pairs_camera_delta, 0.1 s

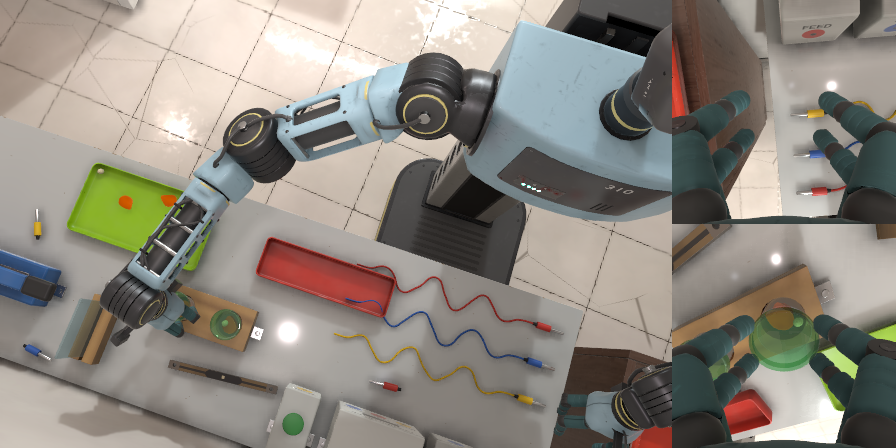R -308 156 1031, -1 19 98, -73 -67 12, 45, tips 19 -30 131, 19 31 131, -19 30 130, -19 -30 130. L 425 355 943, -16 52 84, -92 -40 7, 53, tips 18 35 131, 19 -34 131, -19 -34 131, -19 35 131. Base. Camera 1136, 1 -20 -98

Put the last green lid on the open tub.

R: position x=+0 y=+1 z=+7 rotation rx=-0.4 ry=+0.0 rz=+0.0 grip=-15 thumb thumb_x=+0 thumb_y=+4 thumb_z=-1 index index_x=+0 index_y=-7 index_z=-1 middle middle_x=+0 middle_y=-7 middle_z=-1 ring ring_x=+0 ring_y=+7 ring_z=-1 | L: position x=+0 y=+0 z=+0 rotation rx=+0.1 ry=+0.0 rz=+0.0 grip=+1 thumb thumb_x=+0 thumb_y=+0 thumb_z=+0 index index_x=+0 index_y=-1 index_z=+0 middle middle_x=+0 middle_y=+0 middle_z=+0 ring ring_x=+0 ring_y=+1 ring_z=+0
